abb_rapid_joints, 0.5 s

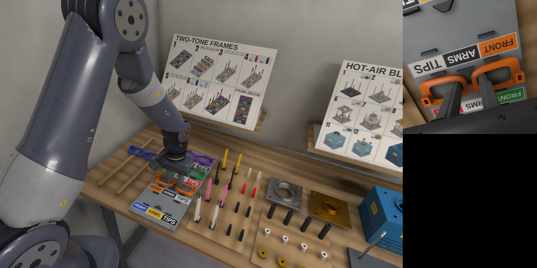R joints 42 43 101 0 36 -8, 358 -264 19, 0 0 -100, 56 83 0, 28. Torso joints 494. Camera -154 -221 568, 81 -19 -55, -18 -98 8
MoveAbsJ [41.6,42.6,101.4,0.4,36.1,-8.2], vmax, fine, tool0;
g_MoveTo 28.3;
Set_torso [494.0];

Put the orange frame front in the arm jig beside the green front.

MoveAbsJ [41.6,42.6,101.5,0.2,35.9,-7.9], vmax, fine, tool0;
g_MoveTo 42.3;
